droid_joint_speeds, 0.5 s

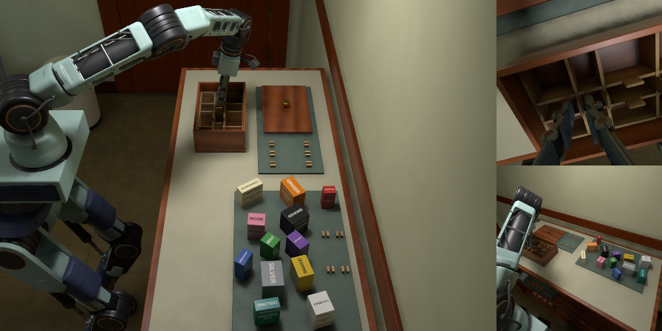R joints -19 68 43 63 -33 70 -122, 461 412 78, -21 0 -98, -1 -100 0, 19. Torso joints 370. Base. Camera 528 -906 1077, 1 71 -71, 100 -1 1

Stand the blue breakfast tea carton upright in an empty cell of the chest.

[0.02, -0.11, 0.03, 0.02, 0.04, 0.09, 0.00, 0.86, 0.000, 0.000, 0.000, 0.000]
